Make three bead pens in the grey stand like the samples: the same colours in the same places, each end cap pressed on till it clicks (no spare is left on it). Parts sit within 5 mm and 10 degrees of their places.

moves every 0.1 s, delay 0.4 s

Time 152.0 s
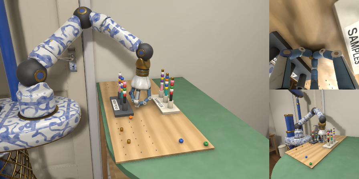C522 R505611474491600498568504427006t500485632i504502631m489508632e442516505

Rt500499500i501501500m499501500
Rt500498500i502501500m498501500
Rt500497500i503502500m497501500
Rt500497500i503502500m497501500
Rt500495500i510506501m495502500
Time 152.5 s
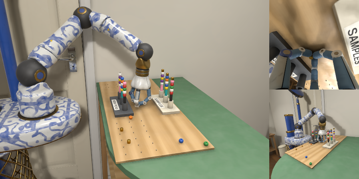C522 R505611474492600498568504427006t500485632i504502631m489508632e442516505

Rt500498500i510506501m497501500
hold
Ri505503501
R500499500501500498500
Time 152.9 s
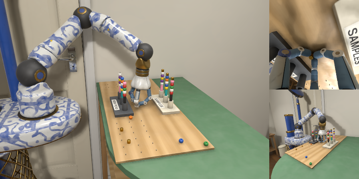C522 R505611474492600498568504427012t500482632i507504631m486509632e442516505

R500499500502500493500e490493502
R498499499502500492500
R496499499
R495500499
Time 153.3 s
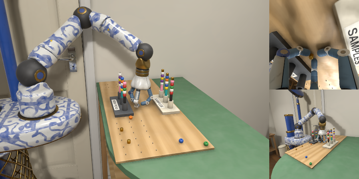C522 R505611474492600498568504427023t500480632i516509632m483510632e442516505

R495501499
R495500499
R498500499
hold
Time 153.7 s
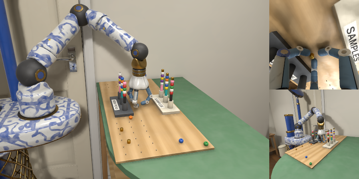C522 R504611474500600500568501427024t500480632i517510632m483510632e438513505

hold
hold
Rt500505500i496498500m504497500
hold
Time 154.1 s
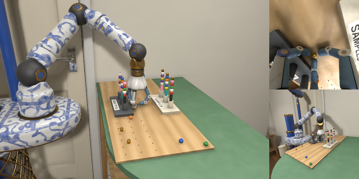C522 R503611474500600500568501427024t500480632i517510632m483510632e437512505

Rt500505500i496498500
Rt500504500i496498500m504498500
Rt500504500i496498500m504498500
Rt500504500i496498500
Rt500501500i498499500
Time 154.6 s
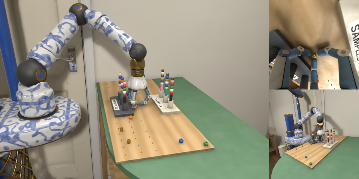C522 R503611474499600500568501427018t500483632i515509632m486508632e437513505

Rt500501499i498498498m502499498
Rt500502497i496497496m504497496
Rt500502498
Rt500503498i495498497
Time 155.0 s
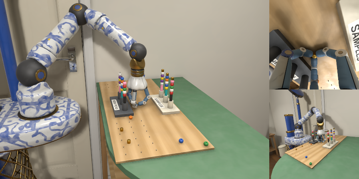C522 R503611474499600500568501427009t500488633i511507633m489507633e437513505

Ri496498498m504498499
hold
hold
hold
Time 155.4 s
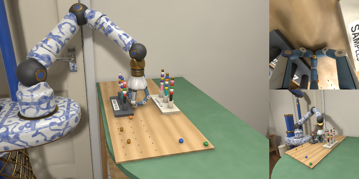C522 R503611474499600500568501427008t500488632i511506632m490506631e437513505

hold
R500496500
R500489499
R499478499500499499500
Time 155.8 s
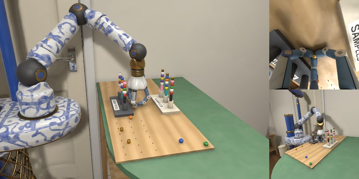C522 R503611474499600500568501427008t500488632i511506632m490506632e437513505

R499465500500498500500
R498455500500494500500e483483492
R497449499500489500500
R496451499500486500500t500503499m505498497
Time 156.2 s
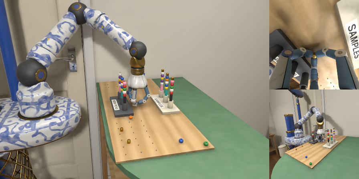C522 R503607473500600500569500427008t500488632i511506632m490506632e435510504

R495458498500483501500
R495467499499481501500
R495474499499481501500
R495480499500481501500e491490489
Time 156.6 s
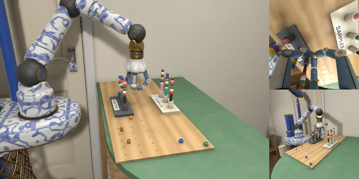C522 R502587473501600500578500437008t500488632i511506632m490506632e428502499

R495483499500480500500e492491489
R495486499500480500500
R494489499500481501500
R495491499500481501500
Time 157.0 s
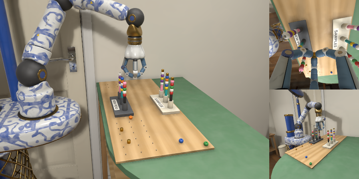C522 R500576473500600500591500458008t500488632i511506632m490506632e423497494

R495493499500480500500
R494494499500480500500
R494495499500481501500
R495496499500481501500
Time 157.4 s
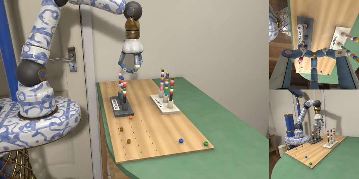C522 R498570472500600500599500489008t500488632i511506632m490506632e419492487

R495497499500481500500e494495490
R495497499500481500500
R495498499500481500500
R495499499500480500500
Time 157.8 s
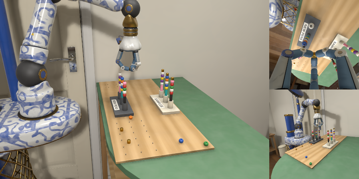C522 R495568472500600500599500514008t500488632i511506632m490506632e417489483

R495499499500480500500
R495499499500481501500
R495500499500481501500
R495501499500481500500
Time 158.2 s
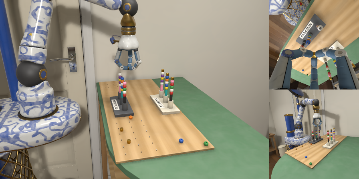C522 R493567472500600500591500541008t500488632i511506632m490506632e414487478

R494501499500480500500
R494501499500480500500
R495501499500481500500
R495501499500481500500m504497497
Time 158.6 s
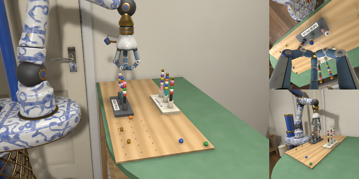C522 R491567471500600500573500568008t500488632i511506632m490506632e412484470

R495501499500481500500
R495501499500482500500
R496500499500484501500
R497500500500489501500
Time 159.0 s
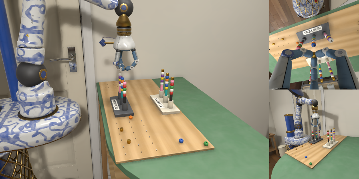C522 R489568471500600500551500586008t500488632i511506632m490506632e410483465

R498500500500495500500
hold
hold
R501500500
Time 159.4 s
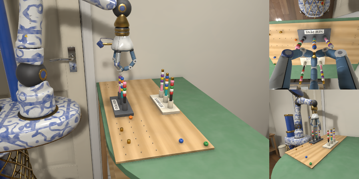C522 R487568471500600500531500595008t500488632i511506632m490506632e409483461

hold
hold
R500507500
R500514500e502502511
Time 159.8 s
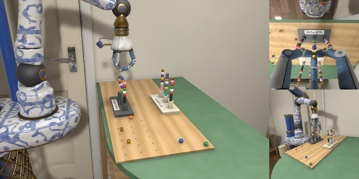C522 R487568471500600500529500596008t500488632i511506632m490506632e409482461

R500515500e503502512
R500512500
R500506499
hold
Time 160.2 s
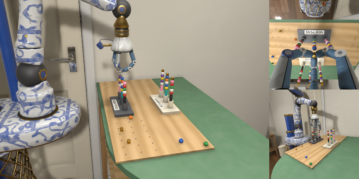C522 R487570470500600500530500596008t500488632i511506632m490506632e409483461

hold
R500503500t500504498i495497498m505497496
R500506500t500505497i493496496m508495494
R500506500
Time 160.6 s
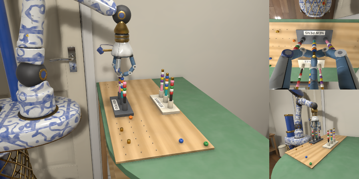C522 R487574470500600500530500596008t500488632i511506632m490506632e411483465

R499504500
R499504501m507496495
R500504501
hold
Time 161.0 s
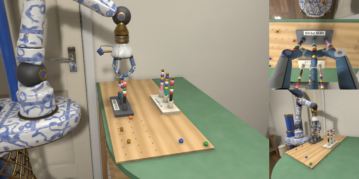C522 R487576470500600500530500595007t500488632i511506632m490505631e411483466

R500502500t500505497i493495496m506497498
R500500500
R500498500
R500496500
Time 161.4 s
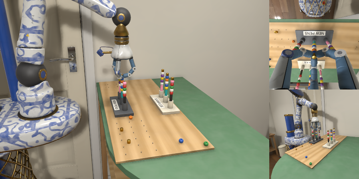C522 R487576470500600500530500595006t500488632i510506632m491505630e411484466

R500495500
hold
hold
hold
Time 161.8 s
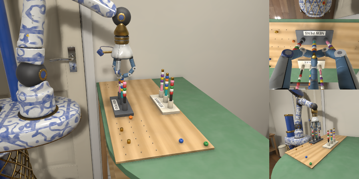C522 R487576470500600500530500595007t500488632i511506633m491505631e411484466

R499502501t500503498i496497497m503498498
R499503501t500500501i499500500m501500500
R500502501t500499500i501500500m499500500
Rt500498500i501501500m499501500
Rt500498499i502501499m498501500
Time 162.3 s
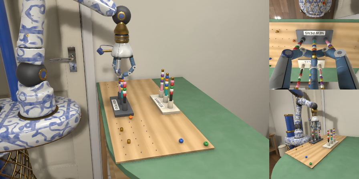C522 R487575470500600500530500595007t500488632i511506633m491505631e411483465

Rt500497499i502502499m497502500
Rt500492499i507504499m492505500
R500500500t500493500m492504501
hold
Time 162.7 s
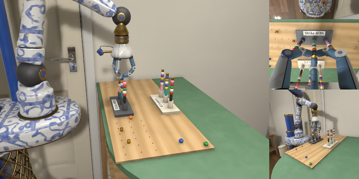C522 R487576471500600500530500595011t500486633i513507633m490506632e411483466

R500499500
R500491500
R500482497
R500478485500505500500
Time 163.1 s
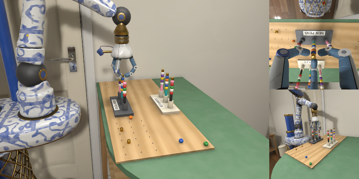C522 R487576471500600500530500595025t500479632i518510632m483510632e411483466

R501481471500510500500
R501496459500513500500
R502512453500513500500
R502522452500514500500e514504520
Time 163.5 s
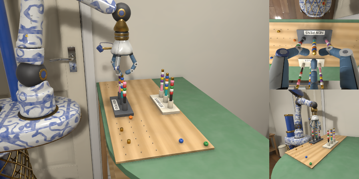C522 R487570468500600500532500595028t500478633i519511632m481510632e409483461

R501526453499514500500
R501530455499514500500
R502533457499514500500
R502536460499514500500
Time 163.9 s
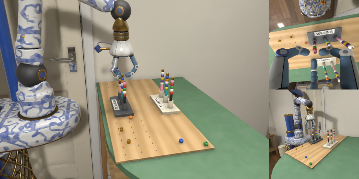C522 R487572450500600501550499587028t500478633i519511632m481510632e412483461

R502537463499514500500
R501539468500513499500e540518504
R501540475500512499500e537518501
R500532485499509500500
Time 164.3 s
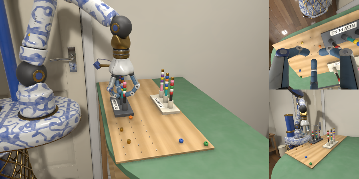C522 R488584434500600500564500577028t500478633i519511632m481510632e421486468

R500522493499506500500
R500511498500503499500
hold
R500500500
